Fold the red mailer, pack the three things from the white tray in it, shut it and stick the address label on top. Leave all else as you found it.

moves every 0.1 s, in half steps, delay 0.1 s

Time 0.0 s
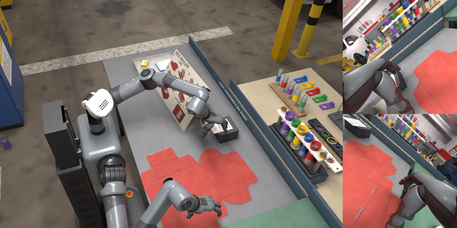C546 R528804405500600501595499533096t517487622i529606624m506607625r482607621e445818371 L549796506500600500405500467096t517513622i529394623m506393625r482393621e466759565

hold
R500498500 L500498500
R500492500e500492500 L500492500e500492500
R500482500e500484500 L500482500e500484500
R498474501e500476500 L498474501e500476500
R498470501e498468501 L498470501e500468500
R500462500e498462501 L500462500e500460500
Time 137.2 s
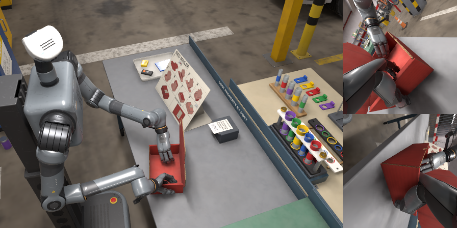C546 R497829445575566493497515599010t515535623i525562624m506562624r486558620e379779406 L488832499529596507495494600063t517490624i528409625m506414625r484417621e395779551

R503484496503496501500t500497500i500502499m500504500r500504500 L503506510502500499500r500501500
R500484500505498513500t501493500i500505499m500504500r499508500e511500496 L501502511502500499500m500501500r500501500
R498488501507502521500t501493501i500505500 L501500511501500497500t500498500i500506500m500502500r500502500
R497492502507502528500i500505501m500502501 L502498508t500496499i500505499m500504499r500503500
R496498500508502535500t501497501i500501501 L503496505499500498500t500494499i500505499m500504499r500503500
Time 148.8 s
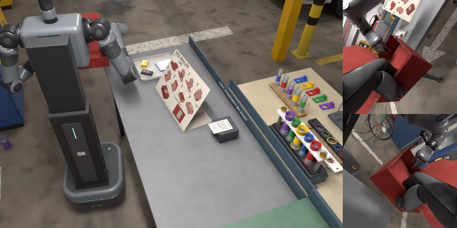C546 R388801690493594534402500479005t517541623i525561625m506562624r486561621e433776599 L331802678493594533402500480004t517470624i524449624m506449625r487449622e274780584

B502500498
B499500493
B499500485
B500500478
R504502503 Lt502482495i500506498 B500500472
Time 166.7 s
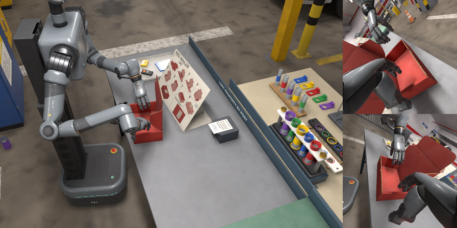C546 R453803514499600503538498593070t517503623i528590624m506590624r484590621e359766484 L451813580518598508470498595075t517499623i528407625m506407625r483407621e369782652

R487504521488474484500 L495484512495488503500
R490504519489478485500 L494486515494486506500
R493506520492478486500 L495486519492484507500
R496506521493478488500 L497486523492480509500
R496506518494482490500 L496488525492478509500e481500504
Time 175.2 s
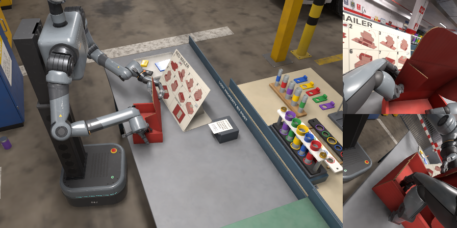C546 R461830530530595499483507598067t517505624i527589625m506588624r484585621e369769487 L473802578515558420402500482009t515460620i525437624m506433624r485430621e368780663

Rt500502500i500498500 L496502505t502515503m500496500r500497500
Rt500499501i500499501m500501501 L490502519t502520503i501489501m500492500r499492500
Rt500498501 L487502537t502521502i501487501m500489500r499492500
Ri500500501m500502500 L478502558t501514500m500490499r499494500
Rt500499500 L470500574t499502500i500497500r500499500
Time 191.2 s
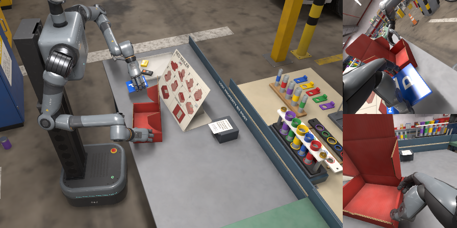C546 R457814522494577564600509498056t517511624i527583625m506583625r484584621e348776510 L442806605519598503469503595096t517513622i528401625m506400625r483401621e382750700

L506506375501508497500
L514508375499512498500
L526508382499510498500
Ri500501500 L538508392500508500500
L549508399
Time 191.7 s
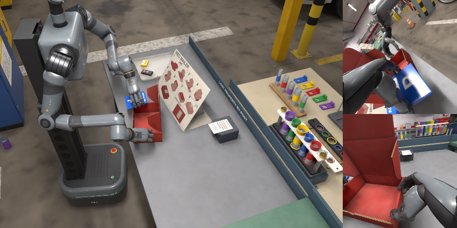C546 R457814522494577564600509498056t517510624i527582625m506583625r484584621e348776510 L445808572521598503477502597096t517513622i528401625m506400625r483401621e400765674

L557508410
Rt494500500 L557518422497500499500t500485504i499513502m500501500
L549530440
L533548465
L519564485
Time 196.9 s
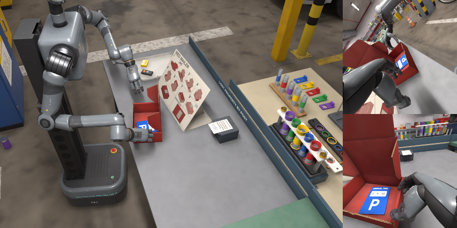C546 R457814522495576564600509498056t517511623i527583625m506583625r484584621e348776510 L442806609520598502475503597062t517493624i527415625m506415624r484415621e380739706

L522504621500522504500t499500500i500501500m500501500
Rt494501500 L524506615502522503500t500501500
L524508615501522502500t500503500e496436509
L522512616501526502500e485470506
L518516621500530500500e492488502
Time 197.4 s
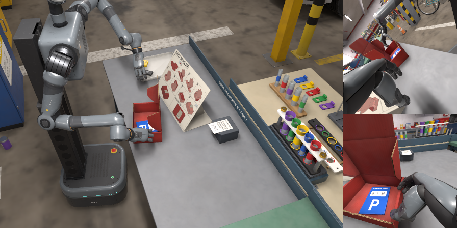C546 R457814522494576564600509498056t517510624i527583625m506583625r484584621e348776510 L447808641519598498495503600058t517491624i527416625m506416624r484415621e378715712

L519518623500532500500
Rt494501499 L521520623500532500500
Rt494501499 L520522622500532500500
L513518589500524500500
L505510538500512500500
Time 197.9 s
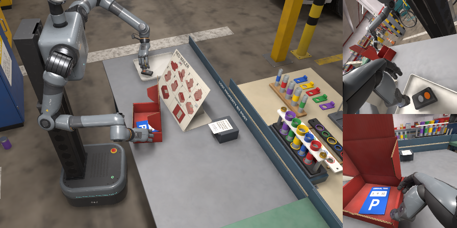C546 R457814522495576564600509498056t517510623i527583625m506583625r484584621e348777510 L452812674520598492524503597058t517491624i527416625m506416624r484415621e379719712

L501504506
L501500497
Lt500501500i500499500m500499500r500499500
L501518497504502503500
L497546495506504506500
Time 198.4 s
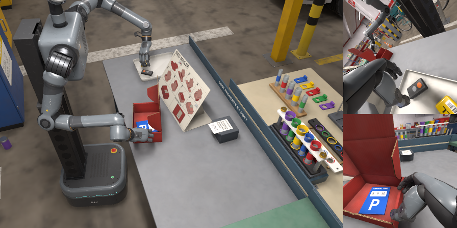C546 R457814522494576564600509498056t517510623i527583625m506583625r484584621e348777510 L452813677519598492527503596059t517491624i527416625m506415624r484415621e380720711

L495558491504504507500
L498554492503504505500
Rt495502500 L499548494504502503500
L501540497
L499534498501500502500e511514491
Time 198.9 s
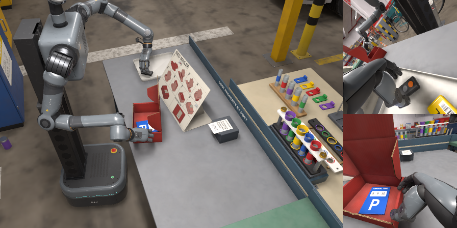C546 R457814522494576564600509498056t517510623i527583625m506583625r484584621e348777510 L451827676515599494530501596060t517492624i527415625m506415624r484415621e384730708

L500532500
L502524499
hold
L502504499
Lt500498500i500503500m500503500r500503500
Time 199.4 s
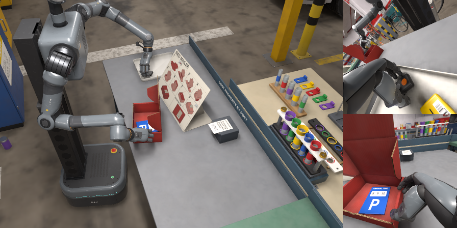C546 R457814522494576564600509499056t517511623i527583625m506583625r484584621e348776510 L451833676514599494530502595060t517492624i527416625m506415624r484415621e386732707

Rt495501501 Lt500496500i500505500m500505500r500505500
hold
Ri500500499 Lt500496500i500505500m500505500r500505500
Lt500496500i500505500m500505500r500505500
Rt494501499i500501500 Lm500505500r500505500
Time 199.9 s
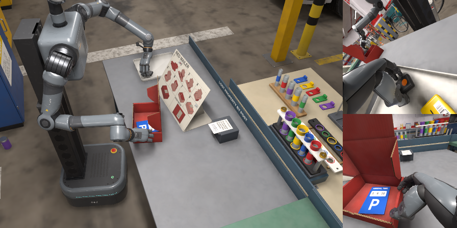C546 R457814522494576564600509498055t518511625i527583624m506583625r484584621e348776510 L451833675514599494530502595051t517487624i527418625m506422624r485421621e386732707

Ri500500501 L501504502t500496500i500505500m500505500r500505500
Lt500496500m500505500r500505500
Lt500496500i500505500m500505500r500505500
Rt493501499 Lt500495500m500505500r500505500
Li500505500m500505500r500505500
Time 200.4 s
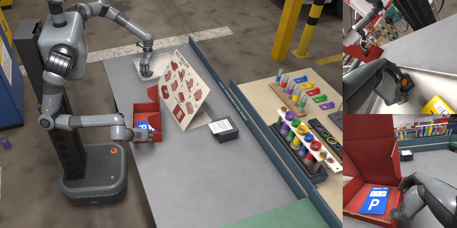C546 R457814522495576564600508498056t517511624i527583625m506583625r484584621e348776510 L451833675514599494530502595042t517483624i527420625m506429625r485429621e386732707

Lt500500499m500499500r500505500
Rt493501499 Li500505500r500501500
Li500505500
Ri500499499
Li500505500
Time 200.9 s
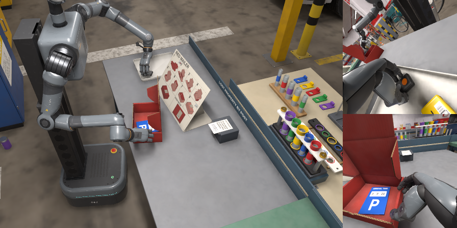C546 R457814522495576564600508498056t517510623i527583625m506583625r484584621e348776510 L451833675514599494530502595042t517484623i526423625m506428625r485431621e386732707

Li499506500
Ri500501500
Li499506500
Li499506500
Li499507500
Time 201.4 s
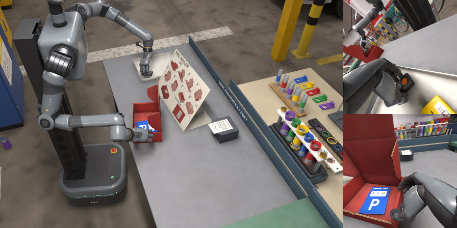C546 R457814522495576564600509498056t517511623i527583624m506583625r484584621e348776510 L451832675514599494530502595040t517483623i526426625m506428625r485431621e386732707

Ri500500501 Li499507500
Li499508499
Li499509499
Ri500501500 Lt500496500i500506498m500501499r500501500
Lt501489499i499507498m500503499r500502499
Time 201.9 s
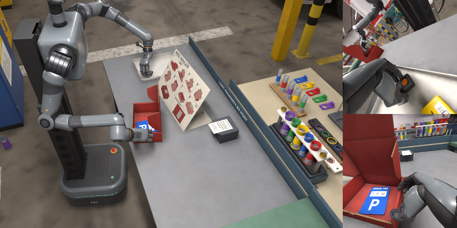C546 R457814522495576564600508498056t517511623i527582625m506583625r484584621e348776510 L451832675514599494530502595039t517484623i526430625m506428625r485431621e386732707

Lt501482498i499509498m500504499r500503499
Li499511497m500504499
Lt502484497
Rt493500500 Li499512497m500504499
hold
Li499512498
hold
Rt493501500
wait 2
L501502502
L501492502
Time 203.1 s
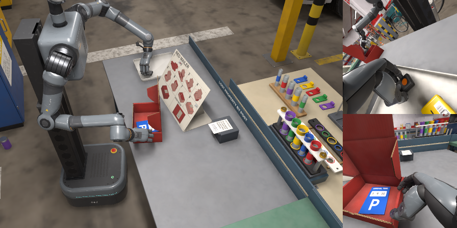C546 R457814522494576564600509498056t517511624i527583625m506583625r484584621e348776510 L451832675514599494530502595035t517482623i526430625m506430624r486432621e386732707

L501476502
Rt493500499 L502460499t501486498i499510498m500503500
Rt498502500i500499500m500499500 L501448497t501489499i499508498m500502500r500501500
Rt500507500i500496500m500497500 L502440499
Rt500511499i500493499m500496499 L502440499
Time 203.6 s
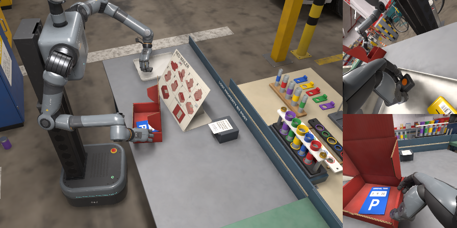C546 R457814522494577564600508498056t517511624i527583625m506583625r484584621e348776510 L451821676514599495530501595036t516482624i526430625m506430625r486432621e383725710

Rt500510499i500494500 L502464499t502488498m500502499
Rt499508499i500496500m500499500 L502490499
Rt498503499i500499500m500501500
R500510500t498501500i500501500m500502501
Rt498499500
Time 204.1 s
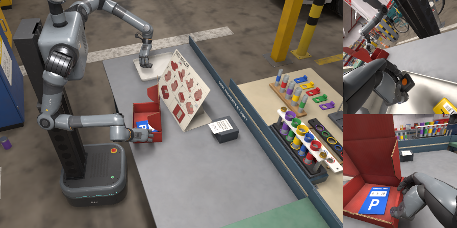C546 R457814522495577564600508498049t519515623i526579624m506581624r484584621e347776510 L451817676514599494530501595036t517482624i526430625m506430624r486432621e382722711

Rt498499500i500502500 L500500500
Rt498498500i500503500m500501500 L495482482500496500500
L485452458500492500500
Rt498498500 L483448425499482498500
L488466392499470498500e487468505
L492484376499464498500e500488500
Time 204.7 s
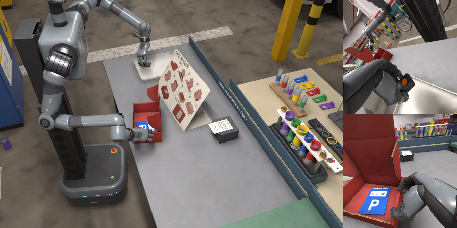C546 R457814522495577564600508499050t519514623i526579624m506582625r484584621e348776510 L448809664515599496520501598036t517482624i526430625m506430624r486432621e378715712

L495490372497464499500t501487498i499509498m500503499e506504499
L491494374496468497500t502486498i499510498r500501500e511520496
L488496381498472497500t502484497m500504499
L486496382498474497500t502483497i499511498r500502500
L482498375498474497500e498608476
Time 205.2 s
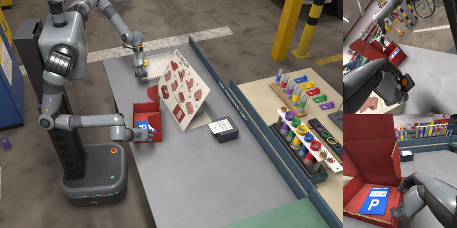C546 R457814522495577564600507499050t519514623i526579624m506582625r484584621e347776510 L445806631517599500490502599035t517482623i526430625m506430624r486432621e380722711

Rt498497501 L483500372500474496500t502484497e495638459
L491500374502478495500e508638441
L495502372500486496500
Rt497497500 L501506371
L506510375501502497500
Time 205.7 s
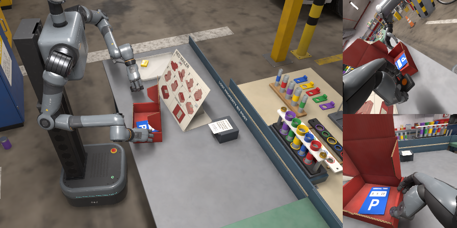C546 R457814522495577564600508498050t520514624i527580624m506582625r484584621e348776510 L442806597519598503472503596035t517482623i526430626m506430624r486433621e385756694

R497510499 L512508374501508497500
L519508379500508500500
L525508385500506500500
L531508391499504498500
L535508395
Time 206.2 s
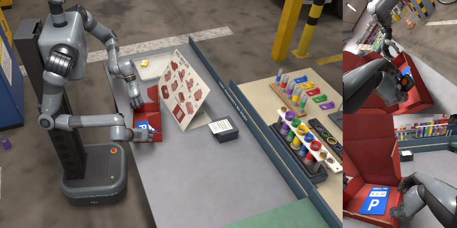C546 R457814522495577564600507498050t520514624i527580624m506582625r484584621e347776510 L446808564520598503477502597035t517482623i526430626m506430624r486433621e401768667

L536512404
L534520417
L528536436
L519556464
L511566487
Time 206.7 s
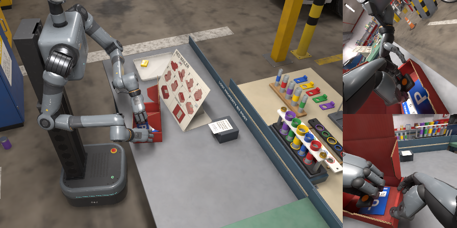C546 R457814522495576564600507498050t520514624i527580624m506582625r484584621e347776510 L454814542521598502478502597035t517482623i526430626m506430624r486433621e408769647

R498510501 L505566502
L505558504
L502552503t502485497i499510497
L501538502t501489498i500508498m500503499
R497510499 L502520499
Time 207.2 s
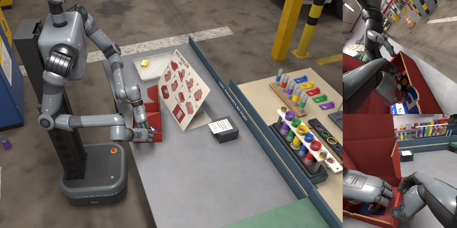C546 R457814522495577564600507498051t520514624i527580624m506582625r484584621e348776510 L455830542521598502478503597035t517482623i526430625m506430624r486433621e405771645

Lt502487498
Lt502485498i499509499
Lt503483497i499510498m500504498
Lt502490499i500506499m500502499
Lt500498500i500501500m500501500r500501500
Lt500501500i500499500m500499500r500499500
Lt500502500i500498500m500498500r500498500
Lt500502500i500498500m500497500r500497500
Lt500503500i500497500m500497500r500496500
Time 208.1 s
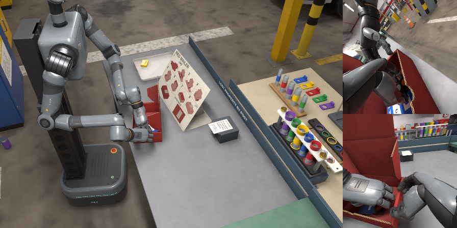C546 R457814522495577564600507498050t520514624i527580624m506582625r484584621e347776510 L455830541521598502478503597039t516484623i526429625m506429624r486432621e405772644

Lt500504500i500496499m500496500r500496500
Lt501505500
Lt501505500i500498500
L503504505t501505500
Lt501505500
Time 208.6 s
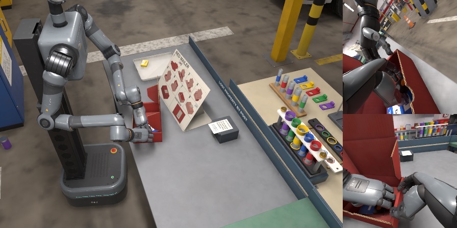C546 R457814522495576564600507498050t520514624i527580624m506582625r484584621e347776510 L455831541521598502478503597046t516487623i526424625m506424624r485428621e405772644

L502504503
hold
hold
L502490503
L499452503
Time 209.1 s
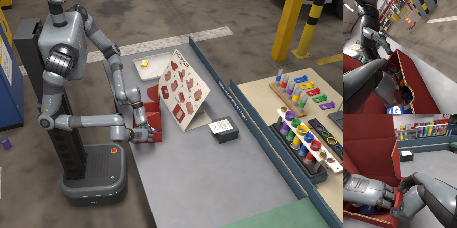C546 R457814522495576564600507498050t520514624i527580624m506582625r484584621e347776510 L455830541521598502478503597049t516490623i526424625m506424624r485428621e405771645

L497420506t500503500i501493499m500494500r499491500
L489418522t500507500i501487499m500488500r499486500
L479434544t500506500m500488500r499486500
L469454572501500502500t500502500r499491500
L463470594i500498500
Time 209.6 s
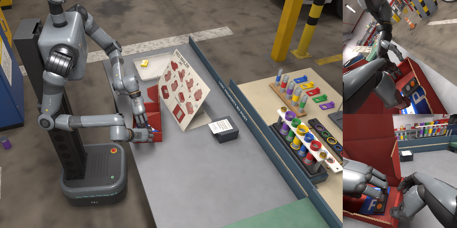C546 R457814522495576564600507498051t520514624i527580624m506582625r484584621e347776510 L451812548521598502478503597067t517496623i527413624m506413624r484414621e404770657

L465482609
L469488616501496502500
L475490622501492502500
L484492622501490502500
L490494625501488502500
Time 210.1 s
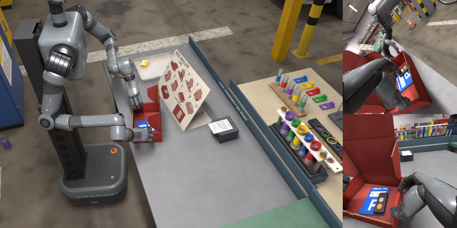C546 R457814522495576564600507498051t520514624i527580624m506582625r484584621e347776510 L443807579521598502474503596067t517495623i527412624m506411624r484411621e389763685

L495496626501486502500
L501498628501480502500e434424583
L507500627501476502500
L511502629501472502500
L514504630499468503500
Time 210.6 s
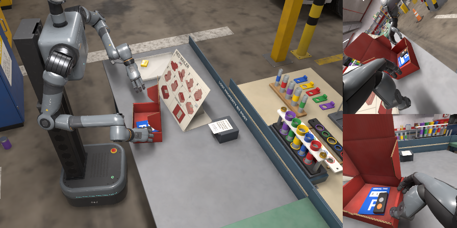C546 R457814522495576564600507498051t520514624i527580624m506582625r484584621e348776510 L442806613519598505457503590067t517495623i527412624m506411624r484411621e371743706

L515504629499466503500
L514506627501464502500
L514508623501464502500
L510508620501464502500
L509510619502462499500
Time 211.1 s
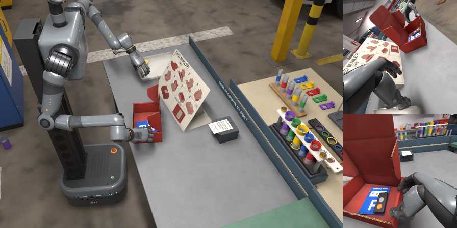C546 R457814522495576564600507498051t520514624i527580624m506582625r484584621e347776510 L446807649514598510430503572067t517495623i527412624m506411624r484411621e357723712

L505512612503464498500
L503514611502464499500
L503514611503462501500
L502514609504462500500
L503514608503464498500
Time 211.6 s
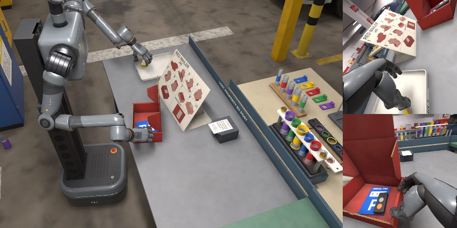C546 R457814522495576564600507498051t520514624i527580624m506582625r484584621e347776510 L446810680510598515410502543067t517495623i527412624m506411624r484411621e347720711

L503514608503462498500
L504512592502468499500
L501506550503484501500
hold
hold
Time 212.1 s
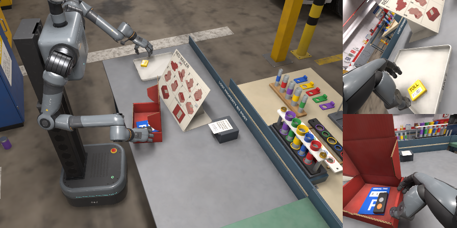C546 R457814522495577564600507498051t520514624i527580624m506582625r484584621e347776510 L446813702506598519402503520067t517495623i527412624m506411624r484411621e343722710

hold
L503500496500500500500
hold
L503500496
hold
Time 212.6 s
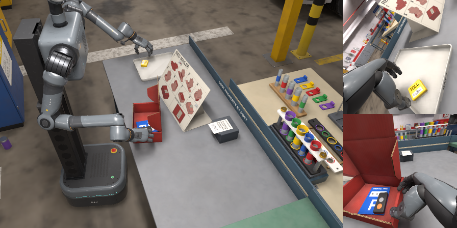C546 R457814522495577564600507498051t520514624i527580624m506582625r484584621e347776510 L447813701506598519402503520067t517495623i527412624m506411624r484411621e343723709

hold
hold
L503528501497498502500
L504554503494496501500
L502560503494498501500
